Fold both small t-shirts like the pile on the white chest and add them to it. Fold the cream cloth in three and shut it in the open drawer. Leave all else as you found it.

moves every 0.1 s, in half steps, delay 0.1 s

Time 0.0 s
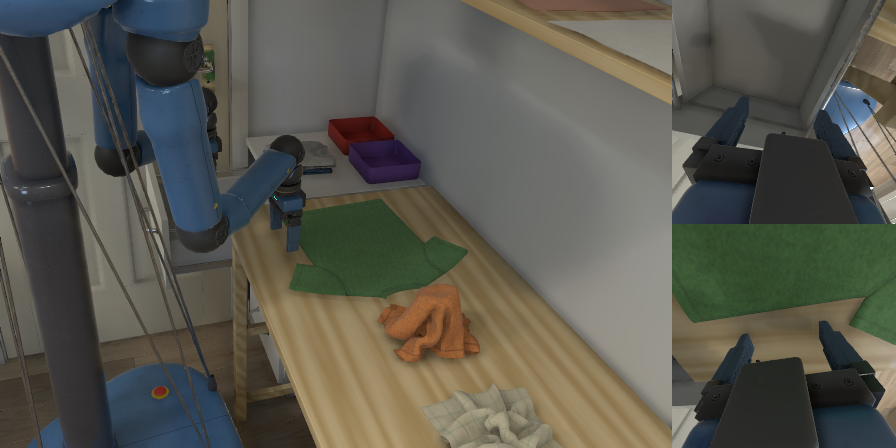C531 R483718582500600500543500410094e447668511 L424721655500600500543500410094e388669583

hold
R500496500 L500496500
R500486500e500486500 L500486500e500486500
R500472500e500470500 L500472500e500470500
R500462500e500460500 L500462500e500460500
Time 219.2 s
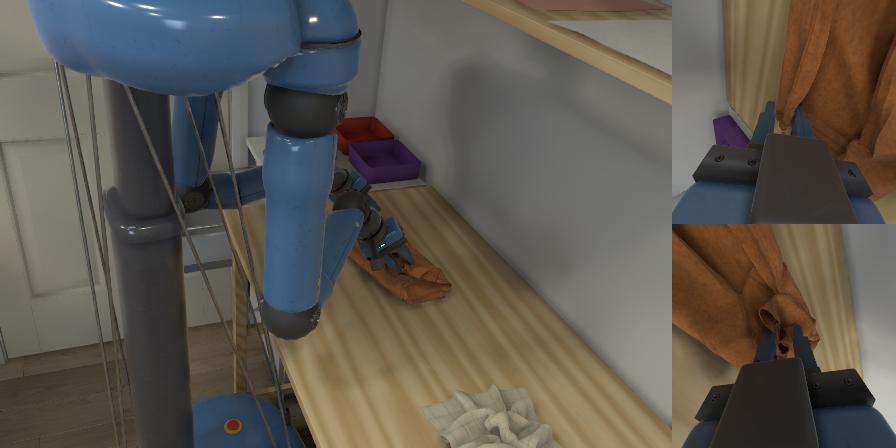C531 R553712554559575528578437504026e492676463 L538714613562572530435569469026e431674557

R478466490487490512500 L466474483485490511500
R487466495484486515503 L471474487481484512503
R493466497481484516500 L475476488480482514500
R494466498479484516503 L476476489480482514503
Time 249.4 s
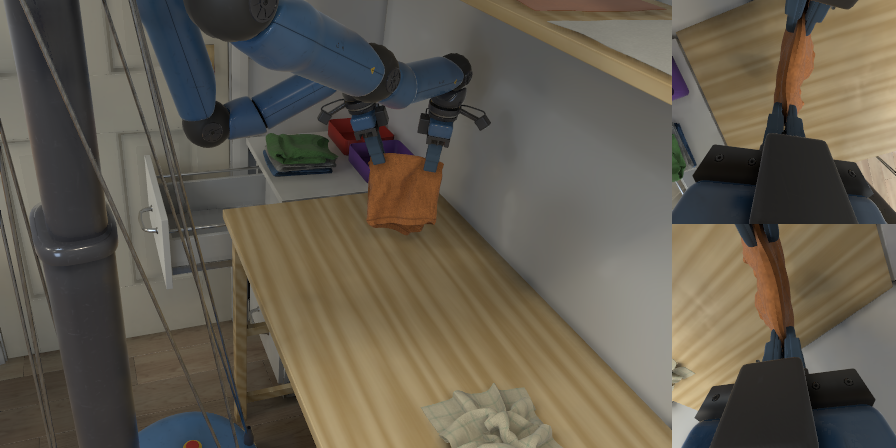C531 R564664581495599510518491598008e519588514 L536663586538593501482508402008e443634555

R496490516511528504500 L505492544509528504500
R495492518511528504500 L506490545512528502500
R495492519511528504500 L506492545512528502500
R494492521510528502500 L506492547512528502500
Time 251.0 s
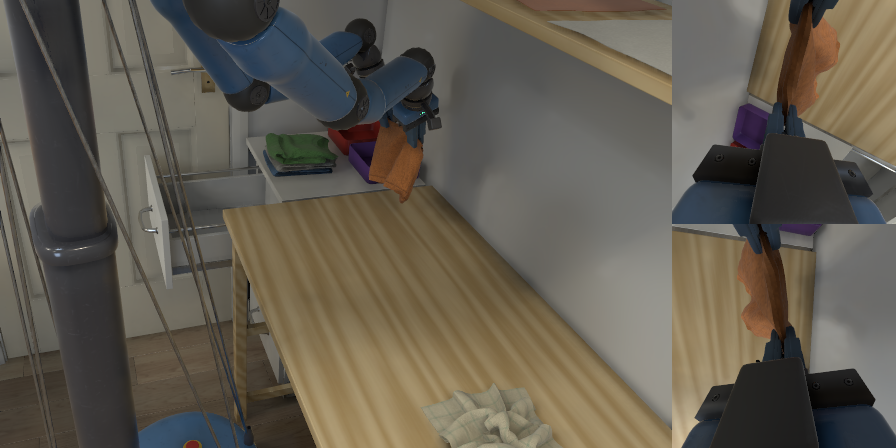C531 R557658604517590539582465545008e507601512 L544658629539592500418535454007e461623578

R488498532506520496500 L509498540508520495500
R491498524506516496500 L506498530506516496500
R494496517503512497500 L502498522505510498500
R497498507503506499500 L502498511
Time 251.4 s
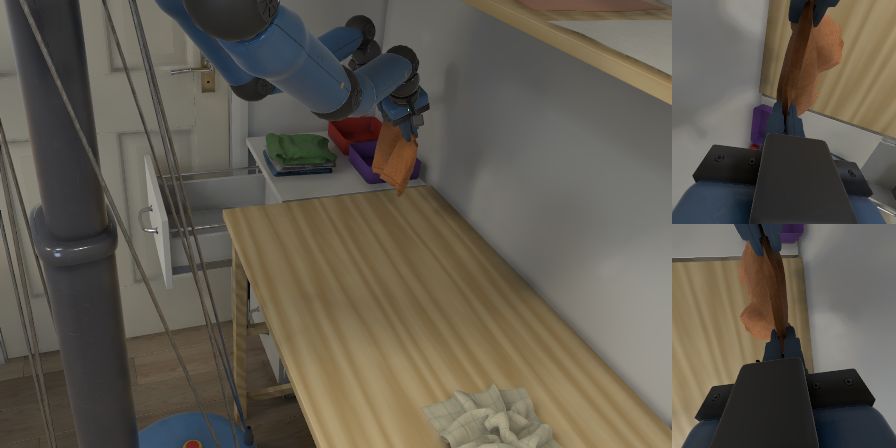C531 R555658611526588540586460532008e504599516 L545658637542591500414540468007e463619583

L501498503503502499500
hold
hold
hold
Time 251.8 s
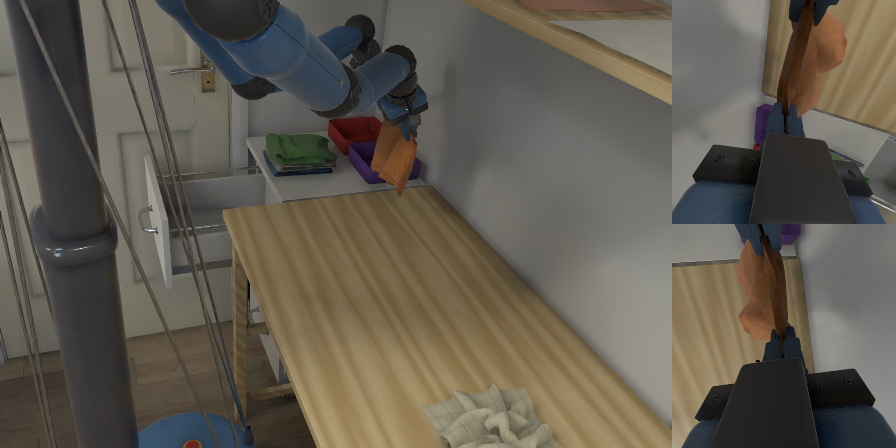C531 R555658611527587541586460530008e504598516 L546658638543590500414541470007e463618584

R498500499
hold
B500504500
B500512500
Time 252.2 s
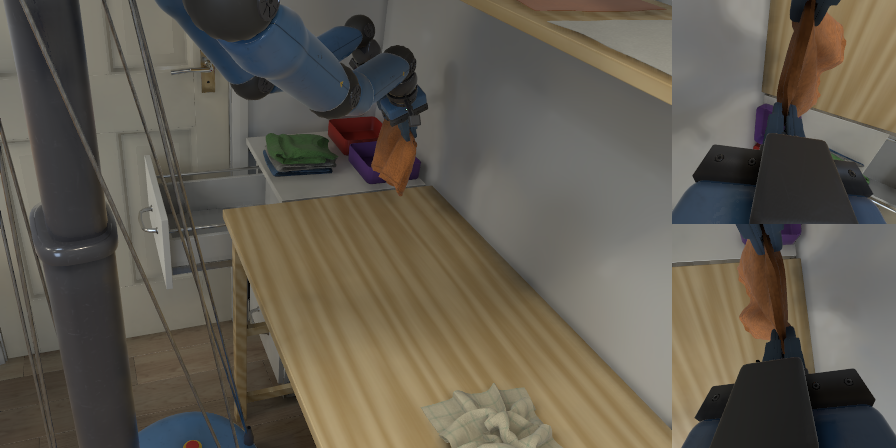C531 R555658611527587541586460530008e503598516 L546658638543590500414541470007e463618584

B500523500
B499532499
R494500511498502499500 B499540499
R495500509 B499545500
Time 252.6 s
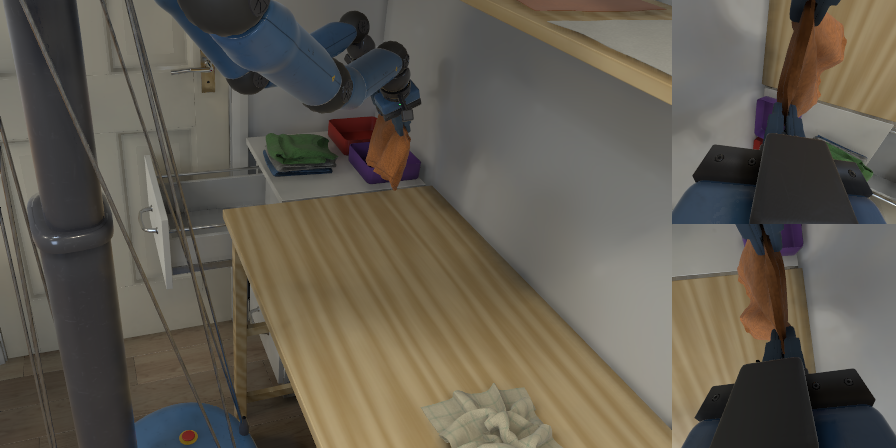C531 R551658620526587541587460530008e499598524 L541658647542591501414541470007e459618592

B499549500
B499550499
B499548499
B499544499
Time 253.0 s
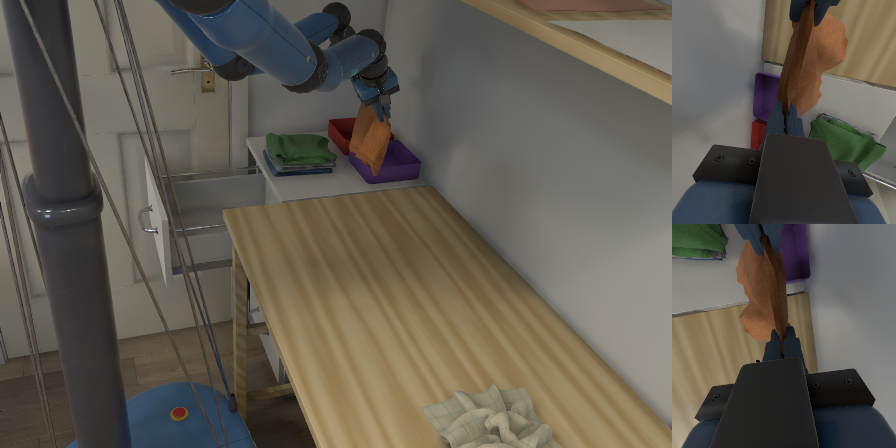C531 R540658641527588540587460530008e490598544 L531658668543590500414541470007e449618611

B499540500
B500534500
B500525500
B500515500
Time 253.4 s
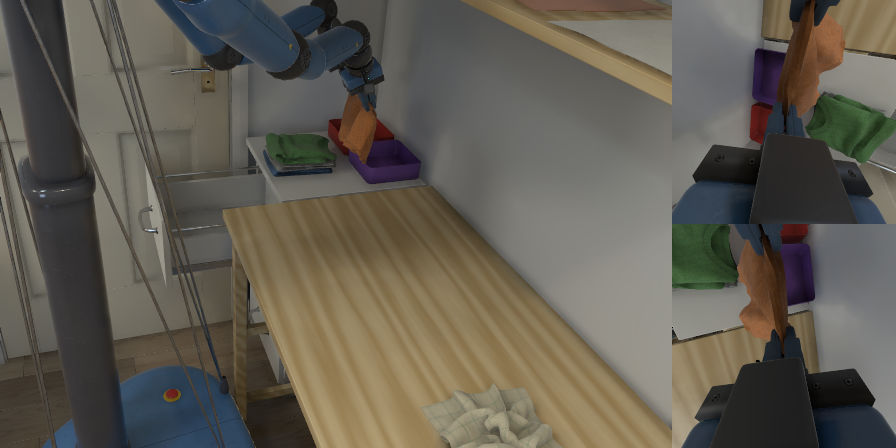C531 R532658656527588540587460530008e481598560 L523658683543590500414541470007e441618628

B499506500
hold
B500500500
B500502500
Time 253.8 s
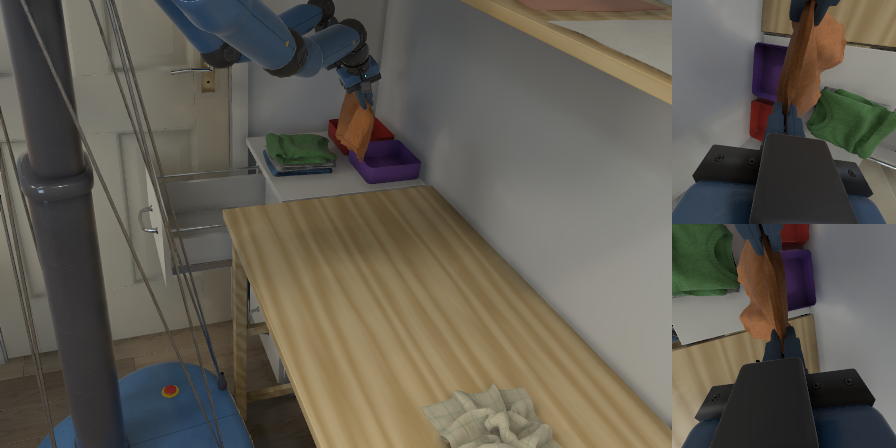C531 R532658658527588540587460530008e480598563 L522658685543590500414541470007e439618631

B500504500
B500505500
B500506500
B500507500
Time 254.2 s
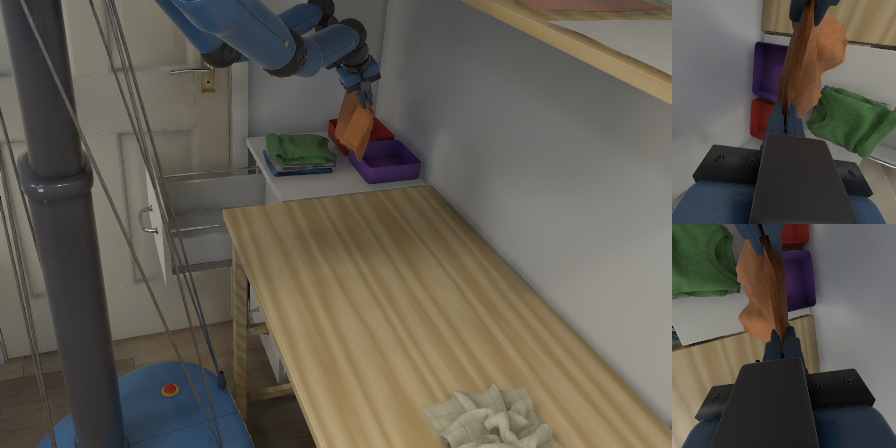C531 R531658659527588540587460530008e479598564 L522658686543590500414541470007e439618632

B500507500
B500507500
B500507499
B500508499
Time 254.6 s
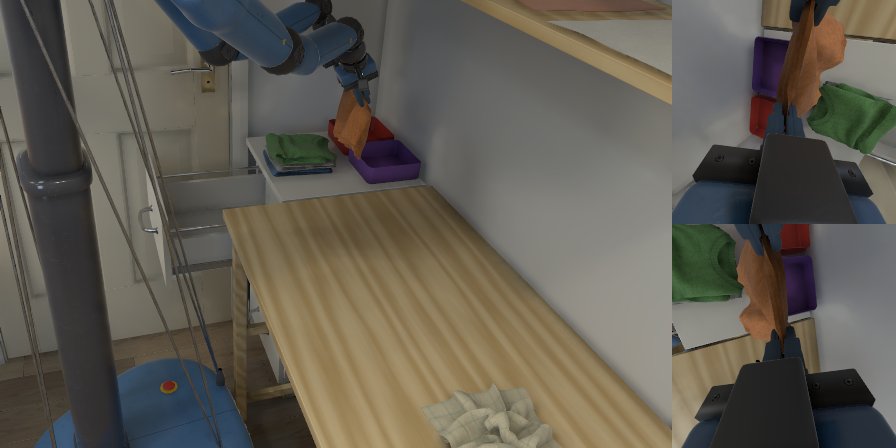C531 R530658662527588540587460530008e478598567 L520658689543590500414541470007e438618635

B500509500
B500509501
B500510500
B499510500
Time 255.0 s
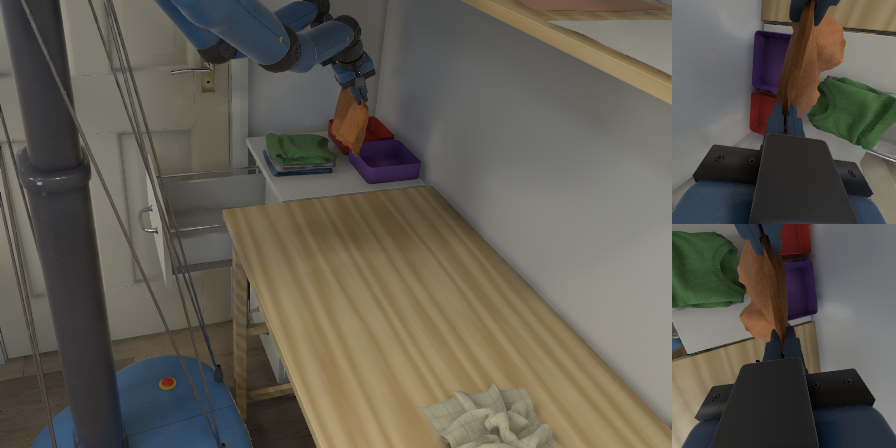C531 R528658666527588540587460530008e476598571 L519658693543590500414541470007e436618638

B499510500
B500510500
B500511499
B500511500
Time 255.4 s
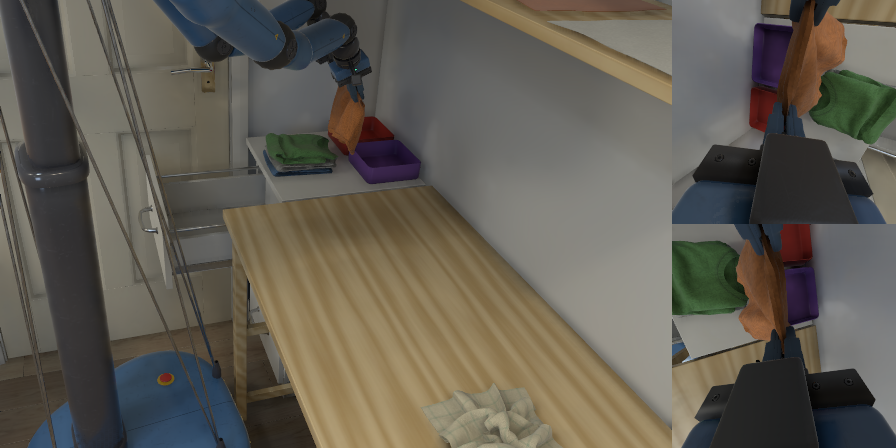C531 R526658669527588540587460529008e474598575 L517658696543590500414541470007e434618643

B500510500
B500510500
B500510500
B500509500
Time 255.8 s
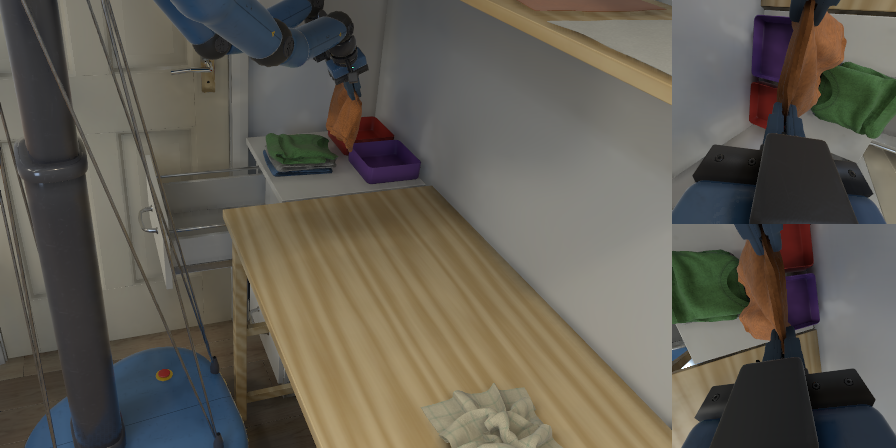C531 R524658674527588540587460529008e472598579 L515658701543590500414541470007e432618647

B500509500
B499509500
B499508500
B500507500
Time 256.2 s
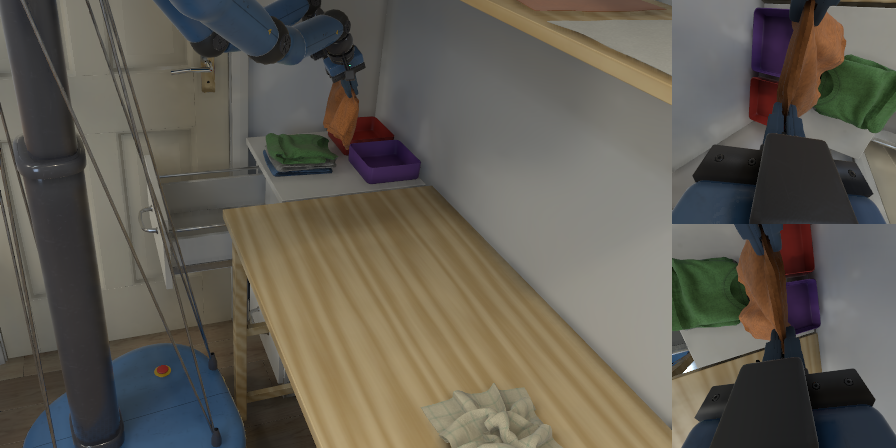C531 R522658677527588540587460529008e470598583 L513658704543590500414541470007e430618650

B500507500
B500507500
B500506499
B500504500
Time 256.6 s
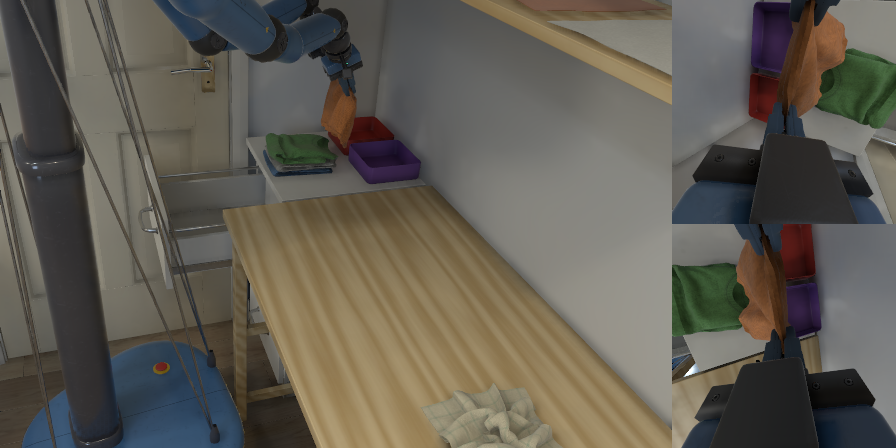C531 R520658680527588540587460529008e469598585 L511658707543590500414541470007e428618653

B500503500
B500503500
hold
hold
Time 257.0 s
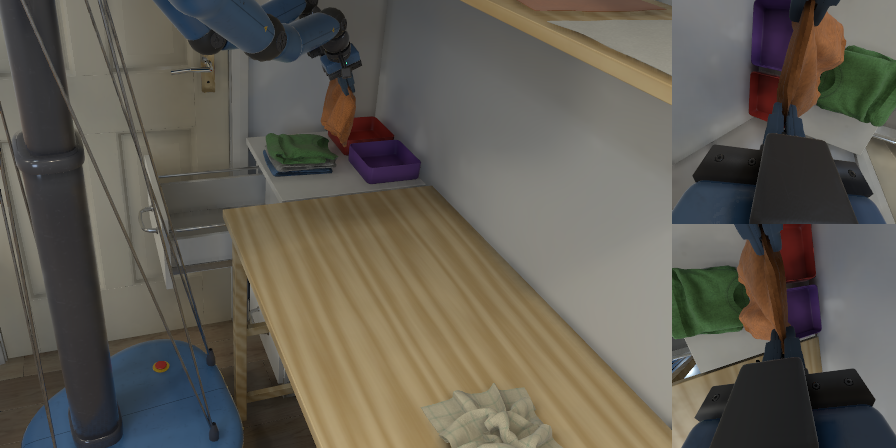C531 R520658681527588540587460529008e468598587 L511658708543590500414541470007e428618655

hold
hold
hold
hold
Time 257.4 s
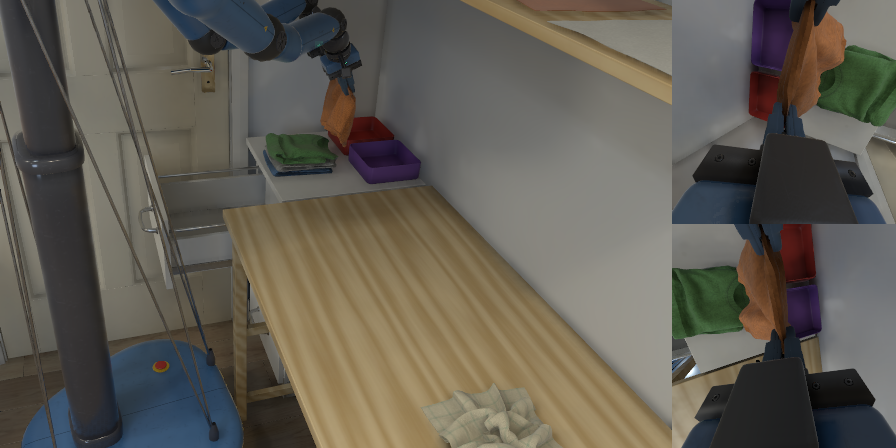C531 R520658681527588540587460529008e468598587 L511658708543590500414541470007e428618655

hold
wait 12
R500500504504500495500 L500498504501500496500
R502500511506500489500 L502500511504502491500
R502500518508498486500 L502502518506500485500
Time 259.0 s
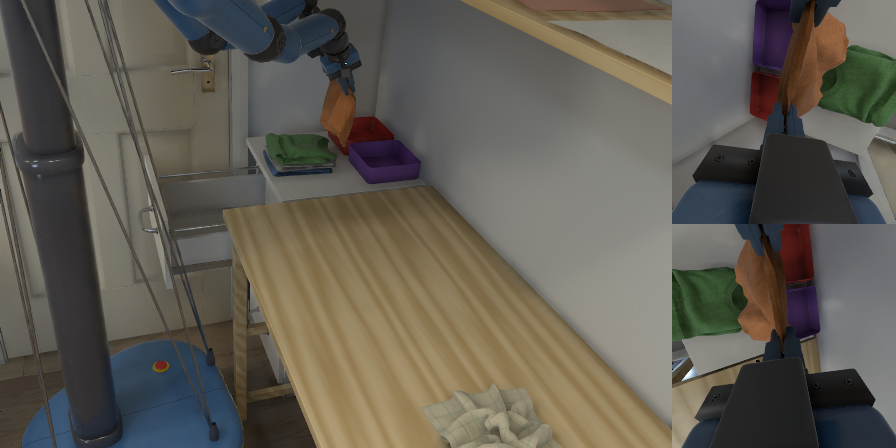C531 R520658682529586541586457529008e467598587 L511658709545590500414543471007e428618655

R502502522511498483500 L500502522507500481500
R503506520512498481500 L500504522508500479500
R502508518512496479500 L501506520509500478500
R502510511512496479500 L499510513509498478500
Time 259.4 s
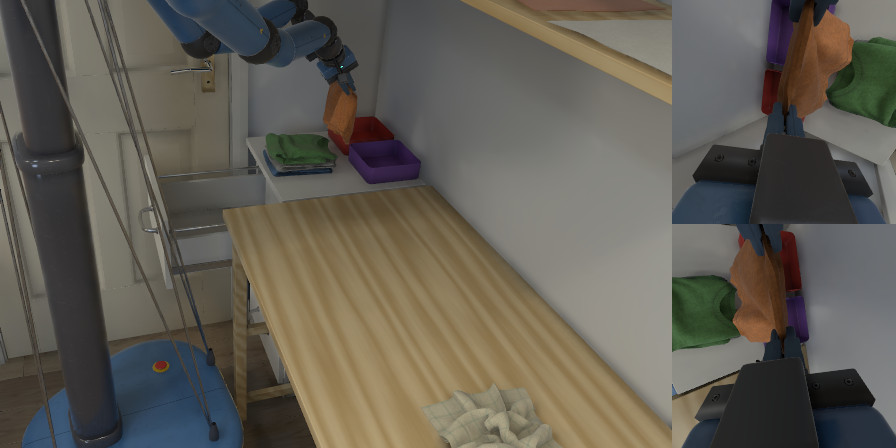C531 R521659687539578548578444527008e465600587 L512659714557582505422556473007e424621654

R500514504512498479500 L500514504509498478500
R498518499512498481500 L498520499508500479500
R496520499511498483500 L496522499507500481500
R494520498508498486500 L494522498506500485500
